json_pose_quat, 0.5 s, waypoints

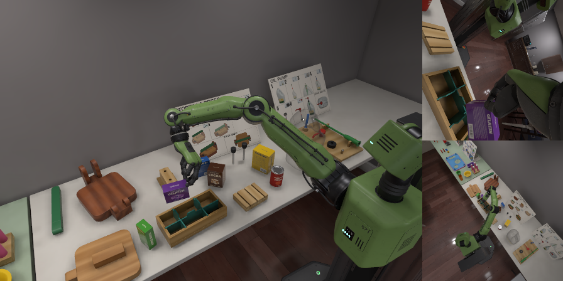R 490 -433 964, 42 18 -89, -46 89 -4, 6, tips 23 39 122, 22 51 122, -1 69 128, -10 43 56. Base. Camera 710 271 1668, -34 -73 -59, -90 44 -3
{"arm": {"position": [0.490, -0.433, 0.964], "rotation": [0.234, -0.234, 0.943, 0.036], "gripper": 0.006, "thumb": [0.023, 0.039, 0.122], "index": [0.022, 0.051, 0.122], "middle": [-0.001, 0.069, 0.128], "ring": [-0.010, 0.043, 0.056]}, "base": [0.000, 0.000, 0.000]}

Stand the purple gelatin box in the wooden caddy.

{"arm": {"position": [0.448, -0.405, 0.903], "rotation": [0.272, -0.358, 0.881, 0.150], "gripper": 0.000, "thumb": [0.020, 0.066, 0.108], "index": [0.020, 0.041, 0.118], "middle": [0.005, 0.043, 0.115]}}
